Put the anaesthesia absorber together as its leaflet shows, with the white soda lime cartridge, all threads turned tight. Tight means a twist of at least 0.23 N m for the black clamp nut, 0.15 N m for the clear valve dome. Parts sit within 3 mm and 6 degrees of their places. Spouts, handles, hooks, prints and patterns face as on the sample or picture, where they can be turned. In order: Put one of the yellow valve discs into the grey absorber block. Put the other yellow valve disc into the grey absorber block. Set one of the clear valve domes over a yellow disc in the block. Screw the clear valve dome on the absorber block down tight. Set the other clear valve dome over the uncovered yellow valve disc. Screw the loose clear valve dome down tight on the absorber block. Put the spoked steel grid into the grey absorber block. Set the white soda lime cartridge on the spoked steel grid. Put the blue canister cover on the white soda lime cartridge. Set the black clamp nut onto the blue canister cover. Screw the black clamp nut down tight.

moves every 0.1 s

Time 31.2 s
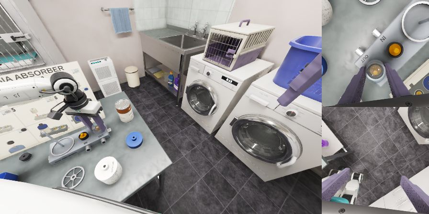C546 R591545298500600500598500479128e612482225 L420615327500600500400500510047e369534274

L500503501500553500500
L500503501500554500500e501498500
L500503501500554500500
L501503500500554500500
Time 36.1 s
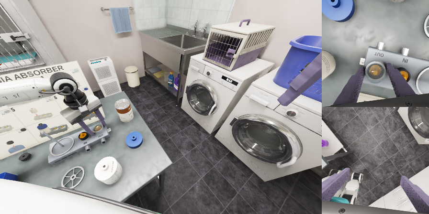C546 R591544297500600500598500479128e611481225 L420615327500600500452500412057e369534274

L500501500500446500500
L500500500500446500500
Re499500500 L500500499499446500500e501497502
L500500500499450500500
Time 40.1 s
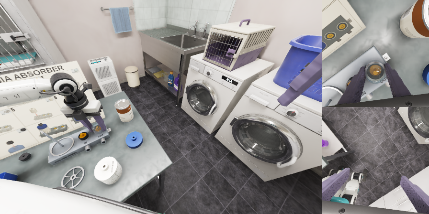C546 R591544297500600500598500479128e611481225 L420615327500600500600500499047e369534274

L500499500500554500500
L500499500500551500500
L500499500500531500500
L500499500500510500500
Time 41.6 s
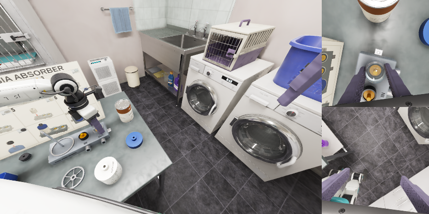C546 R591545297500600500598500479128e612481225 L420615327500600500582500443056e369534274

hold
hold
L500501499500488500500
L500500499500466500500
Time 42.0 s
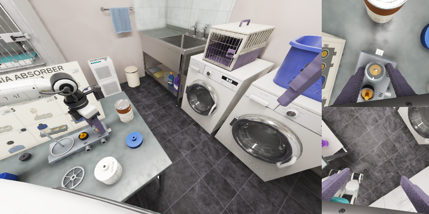C546 R591545297500600500598500479128e612481225 L420615327500600500590500456057e369534274

L500500500500451500500
Re499500500 L500500500499447500500e501497501
L500500500499446500500
L500500500500446500500
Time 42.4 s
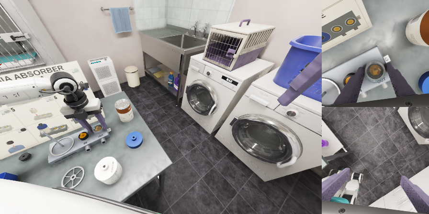C546 R591544297500600500598500479128e611481225 L420615327500600500594500535057e369533274

L500501499500446500500
L500500500500446500500
L500500500500446500500
L500500500500446500500e501498500
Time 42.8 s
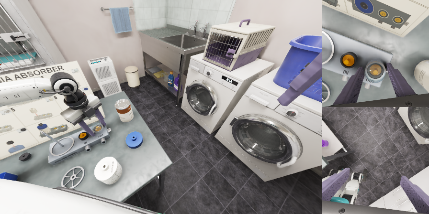C546 R591544297500600500598500479128e611481225 L420615327500600500537500593057e369534274

L500500500500446500500
L500500500500446500500
L500500500500446500500
L500500500500446500500
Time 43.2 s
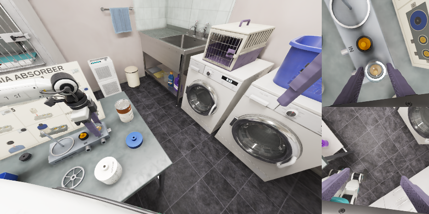C546 R591545297500600500598500479128e611481225 L420615327500600500456500590057e369534274

L500500500500446500500
L500500500500446500500e501498499
L500500500500446500500
L500500500500446500500
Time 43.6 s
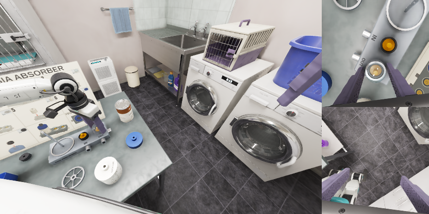C546 R591545297500600500598500479128e611481225 L420615327500600500404500528057e369534274

L500500500500446500500
L500500500500447500500
L500500500500447501500
Re499500500 L500500500500446501500e501497501
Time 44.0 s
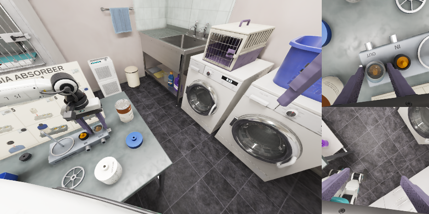C546 R591545297500600500598500479128e611481225 L420615327500600500414500449057e369534274

L500500500500446500500
L500499501500446500500
L500500500500446500500
L500500500500446500500
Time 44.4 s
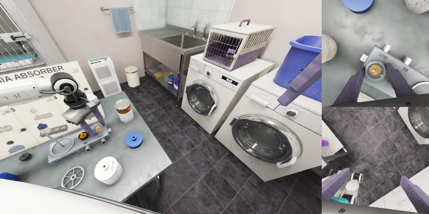C546 R591544297500600500598500479128e611481225 L420615327500600500480500402057e369534274

L500500500500446500500
Re500501500 L500500499500446500500e500497500
L500500500500459500500
L500500500500481500500
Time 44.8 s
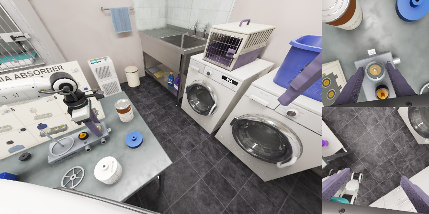C546 R591544297500600500598500479128e611481225 L420615327500600500546500411057e369533274

hold
L500500500
L500500500500500500483
hold
L500500500
hold
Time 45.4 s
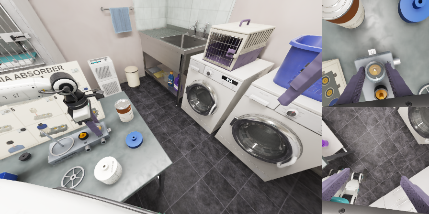C546 R591544297500600500598500479128e611481225 L420615327500600500548500412048e369533274

hold
hold
L500500500500512500500
L500500500500534500492
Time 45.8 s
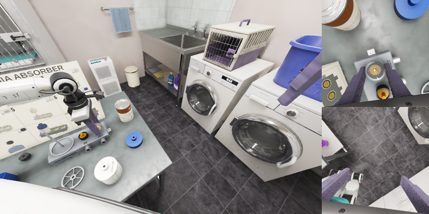C546 R591544297500600500598500479128e611481225 L420615327500600500541500409048e369533274

L500500500500548500500
L500500500500552500500
L500500500500553500500
L500500500500553500500
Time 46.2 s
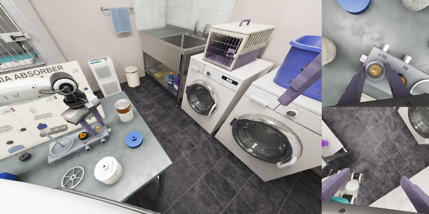C546 R591544297500600500598500479128e611481225 L420615327500600500456500410048e369534274

L500500500500552500500e501497500
L500500500500552500500
L500500500500553500500
L500500500500553500500
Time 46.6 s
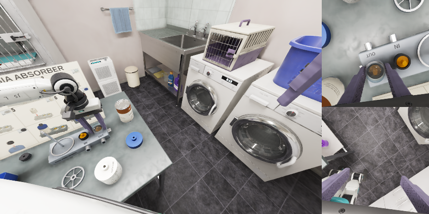C546 R591545297500600500598500479128e611481225 L420615327500600500408500460048e369534274

L500500500500553500500
L500500500500553500500
L500499500500553500500
Re500501500 L500499500500552500500e500497500
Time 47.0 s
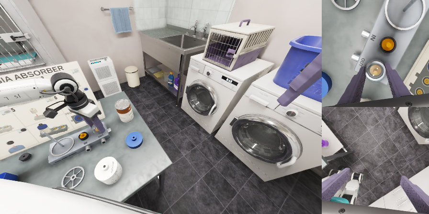C546 R591545297500600500598500479128e611481225 L420615327500600500413500548048e369534274

L500499500500552500500
L500499500500553500500
L500499500500553500500
L500499500500553500500
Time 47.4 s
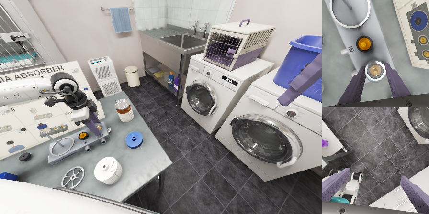C546 R591544297500600500598500479128e611481225 L420615327500600500475500597048e369533274

L500499500500553500500
L500499500500552500500e501498500
L500499500500552500500
L500499500500553500500
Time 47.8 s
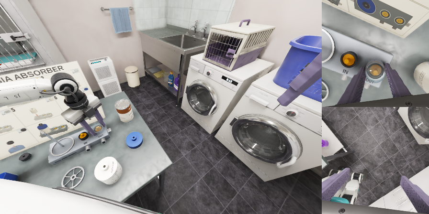C546 R591545297500600500598500479128e611481225 L420615327500600500553500585048e369533274

L500499500500553500500
L500499500500553500500
L500499500500541500500
L500499500500519500500
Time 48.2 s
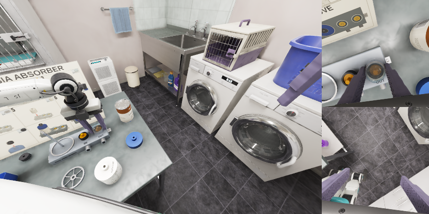C546 R591545297500600500598500479128e611481225 L420615327500600500594500534048e369534274

hold
hold
L500499500500517500500e501497500
L500499500500535500500
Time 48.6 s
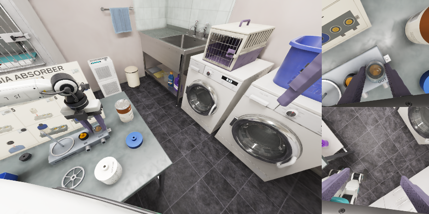C546 R591545297500600500598500479128e611481225 L420616327500600500599500515048e369534274

L500499500500541500500
L500499500500541500500
L500499500500541500500
L500499500500538500500
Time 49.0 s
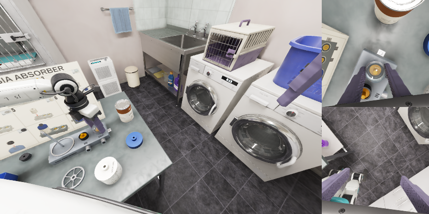C546 R591545297500600500598500479128e611481225 L420616327500600500589500454048e369534274

L500499500500523500500
L500499500500508500500
hold
hold
L500499500500500500510
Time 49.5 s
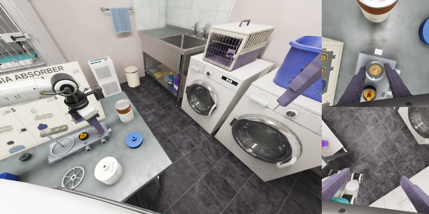C546 R591545297500600500598500479128e611481225 L420616327500600500582500443048e369534274

L500499500500500500509
hold
hold
L500500500500496500500
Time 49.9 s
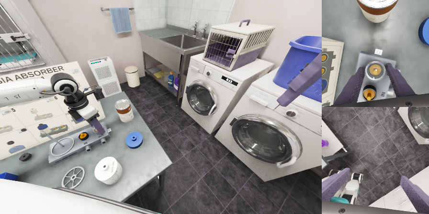C546 R591545297500600500598500479128e611481225 L420615327500600500582500443057e369534274

Re499500500 L500500500500476500500e501497501
L500500499500456500500
L500500500500448500500
L500500500499446500500
